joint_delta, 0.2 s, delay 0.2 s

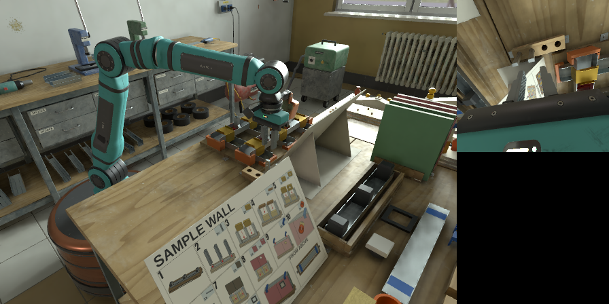R joints -3 17 81 0 82 -64, 831 46 179, 0 0 -100, -92 38 0, 28. Base. Camera 1058 -745 664, -36 76 -53, 91 41 -4

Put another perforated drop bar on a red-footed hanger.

R505504535500464469500 B500500500
